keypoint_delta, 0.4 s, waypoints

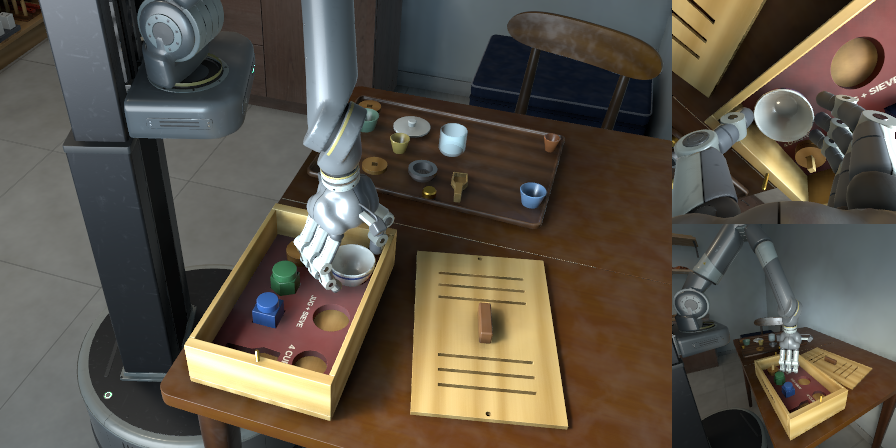R 31 870 951, 10 99 7, -84 12 -53, 84, tips 0 -54 176, 30 50 178, 0 53 178, -30 50 178. Base. Camera 936, 0 64 77, 100 -1 0

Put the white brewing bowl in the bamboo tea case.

R501489501503500502496501497t500494499i500502500m500499500r500502500 B500500500
